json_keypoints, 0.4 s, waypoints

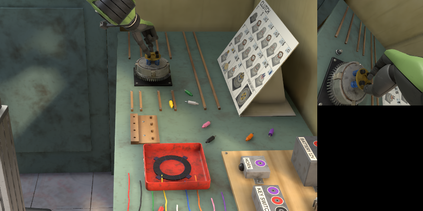R 349 -510 119, -8 -40 -91, 95 -30 4, 5, tips 15 32 124, 15 62 125, 7 42 72, -10 40 65. Base. Camera -1148 -604 814, 85 3 -53, 5 -100 3
{"arm": {"points": [359.3, -462.0, 228.2, 337.3, -506.4, 118.3, 361.1, -513.9, 119.4], "thumb": [14.5, 32.0, 124.5], "index": [15.4, 61.6, 125.4], "middle": [6.6, 42.3, 71.5], "ring": [-10.1, 40.1, 65.4]}, "base": [0.0, 0.0, 0.000]}

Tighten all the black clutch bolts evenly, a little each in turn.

{"arm": {"points": [339.8, -451.8, 213.4, 335.3, -507.7, 106.5, 360.7, -505.6, 107.4], "thumb": [14.3, 32.1, 124.6], "index": [15.2, 61.6, 125.3], "middle": [6.6, 42.7, 73.2], "ring": [-10.1, 40.1, 65.6]}, "base": [0.1, 0.0, 0.000]}
